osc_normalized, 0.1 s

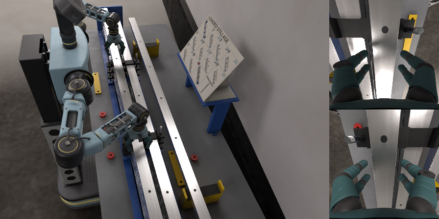R 288 -359 235, 0 0 -100, 100 2 0, 68, tips 19 -42 131, 19 42 131, -19 42 131, -19 -42 131. L 277 371 237, 0 0 -100, -100 -2 0, 68, tips 19 42 131, 19 -42 131, -19 -42 131, -19 42 131. Base. Camera 151 -1060 1265, 22 64 -74, 97 -25 8

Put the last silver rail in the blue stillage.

[0.100, 0.003, 0.030, 0.000, 0.000, 0.000, -0.24, 0.000, 0.000, 0.000, 0.000, 0.000, 0.000, 0.000, 0.000, 0.000, 0.000, 0.000, 0.000, 0.133, 0.006, 0.017, 0.000, 0.000, 0.000, -0.21, 0.000, 0.000, 0.000, 0.000, 0.000, 0.000, 0.000, 0.000, 0.000, 0.000, 0.000, 0.000, 0.000, 0.000, 0.000]
